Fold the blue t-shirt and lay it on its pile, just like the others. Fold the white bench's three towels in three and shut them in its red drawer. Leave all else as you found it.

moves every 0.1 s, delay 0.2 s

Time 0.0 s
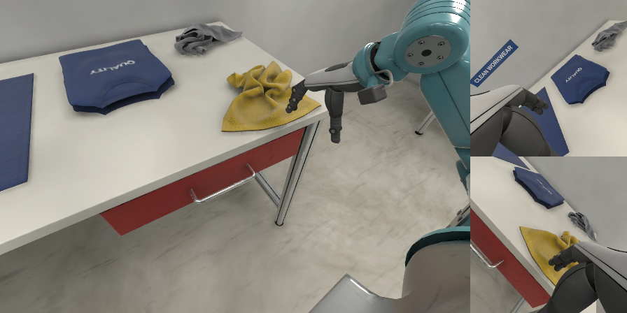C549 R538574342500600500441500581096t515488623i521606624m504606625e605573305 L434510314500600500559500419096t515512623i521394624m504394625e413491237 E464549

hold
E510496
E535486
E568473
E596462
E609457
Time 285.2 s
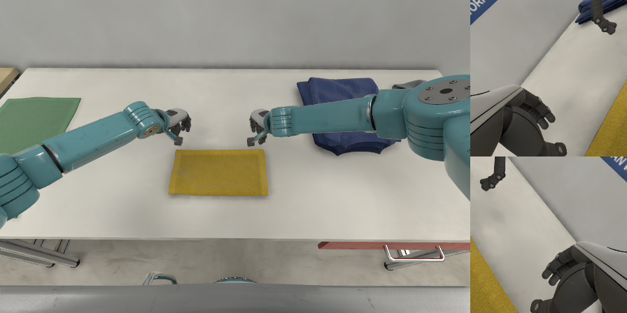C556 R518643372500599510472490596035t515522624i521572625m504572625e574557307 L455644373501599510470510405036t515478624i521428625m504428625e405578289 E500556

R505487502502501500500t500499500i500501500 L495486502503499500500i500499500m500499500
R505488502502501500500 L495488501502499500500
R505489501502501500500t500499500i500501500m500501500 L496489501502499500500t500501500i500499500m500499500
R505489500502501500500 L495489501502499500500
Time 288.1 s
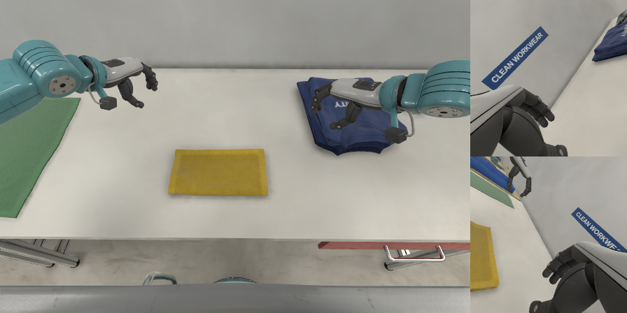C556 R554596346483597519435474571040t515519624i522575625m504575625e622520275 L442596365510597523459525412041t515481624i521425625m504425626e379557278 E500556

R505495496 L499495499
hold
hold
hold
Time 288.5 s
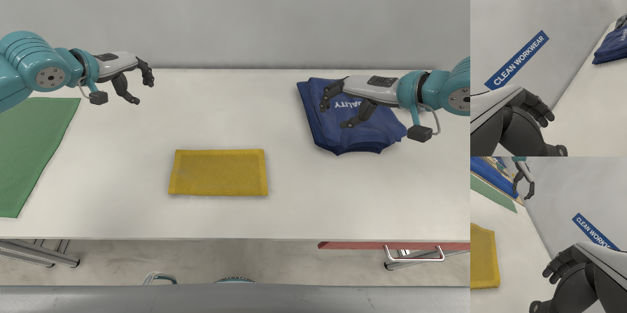C556 R556593344482597519432474569040t515519624i522575625m504575625e624519272 L441593365511597523458525413041t515481624i521425625m504425626e378556277 E500556

hold
B499498500
B499493500
B498488500
B497483500
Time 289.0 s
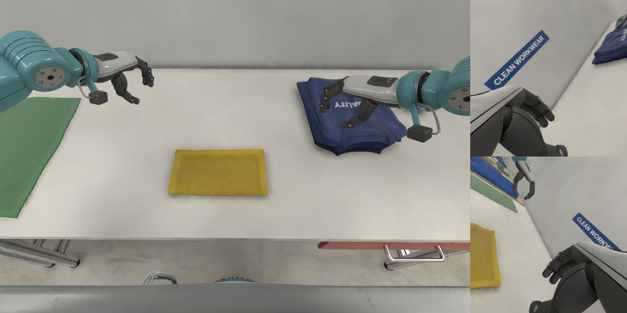C556 R556593344482597518432474569040t515519624i522575625m504575625e625519271 L441593365511597523459525413041t515481624i521425625m504425626e379556277 E500556

B496478500
B496473500
B495469500
B495464500
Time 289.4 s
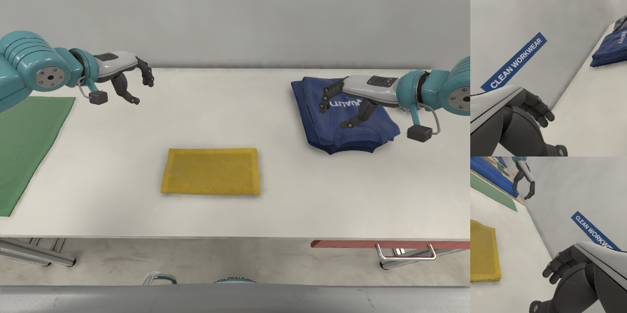C556 R556593344482597518432474569040t515519624i522575625m504575625e626519271 L441593365511597523459525413041t515481624i521425625m504425626e380556277 E500556

B494460500
B493456500
B492452500
B492449500
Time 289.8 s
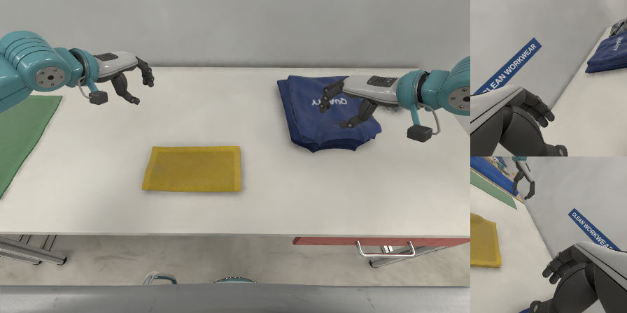C556 R556593344482597518432474569040t515519624i522575625m504575625e624519272 L441593365511597523458525413041t515481624i521425625m504425626e379556277 E500556

B491445500
B491442499
B490439499
B490437500
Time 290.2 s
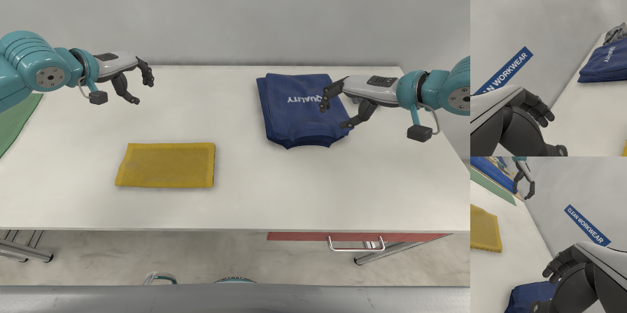C556 R556593344482597518432474569040t515519624i522575625m504575625e624519272 L441593365511597523458525413041t515481624i521425625m504425626e379556277 E500556

B490434500
B489432500
B489430500
B489429500
